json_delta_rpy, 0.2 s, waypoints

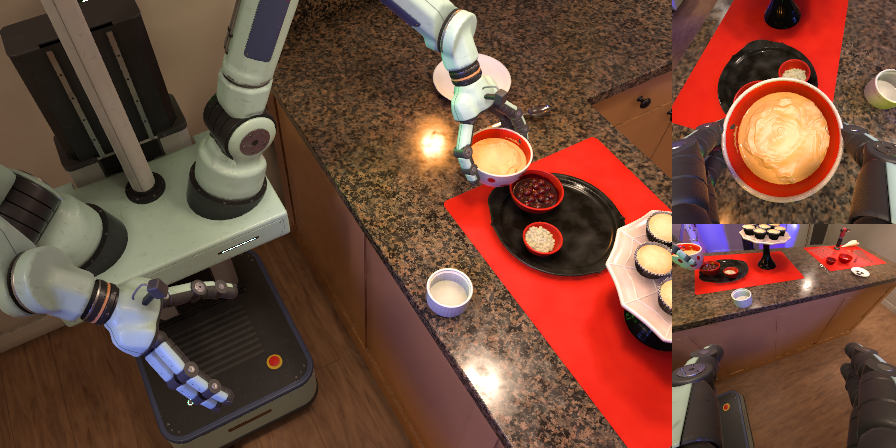R 512 20 1169, 35 67 -66, 90 -43 4, 152, tips 0 -92 177, 15 90 178, -15 90 178. L 324 677 1051, 51 17 -85, 30 -95 -1, 121, tips 0 73 177, 15 -73 178, -15 -69 179. Camera 978 26 2047, -54 23 -81, 45 89 -4

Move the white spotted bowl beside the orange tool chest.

{"right": {"position": {"x": -0.2, "y": -0.3, "z": 0.1}, "rotation": {"roll": 0.1, "pitch": -0.1, "yaw": 0.0}}, "left": {"position": {"x": -35.0, "y": -29.3, "z": -0.2}, "rotation": {"roll": -0.4, "pitch": 0.3, "yaw": -1.5}, "grip": 0.70, "thumb": {"thumb_x": 0.0, "thumb_y": -16.9, "thumb_z": 2.0}, "index": {"index_x": 0.0, "index_y": 19.3, "index_z": 2.0}, "middle": {"middle_x": 0.0, "middle_y": 15.1, "middle_z": 1.0}}}
